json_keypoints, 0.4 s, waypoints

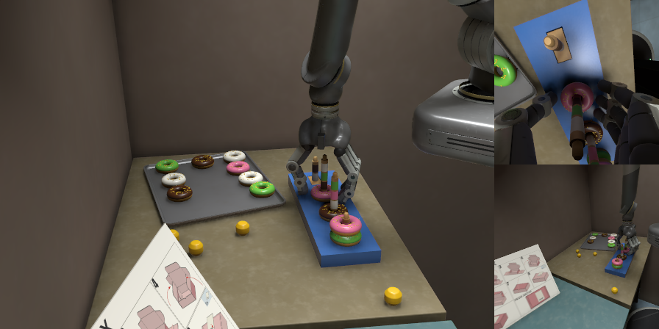R 362 127 54, 0 0 -100, -92 -38 1, 70, tips 0 -48 176, 30 46 178, 0 46 178, -30 45 178. Camera -207 1144 629, 56 -72 -40, -80 -60 -3
{"arm": {"points": [362.4, 127.2, 173.9, 403.4, 144.1, 53.6, 320.2, 109.9, 54.1], "thumb": [0.0, -47.7, 175.8], "index": [30.3, 45.5, 177.8], "middle": [0.0, 45.6, 178.2], "ring": [-30.3, 45.2, 178.0]}}

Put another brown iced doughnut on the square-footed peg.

{"arm": {"points": [381.9, 136.8, 274.1, 424.1, 153.7, 154.1, 339.2, 120.7, 154.2], "thumb": [0.0, -48.2, 175.9], "index": [30.3, 45.9, 177.8], "middle": [0.0, 45.8, 178.3], "ring": [-30.3, 45.6, 178.1]}}
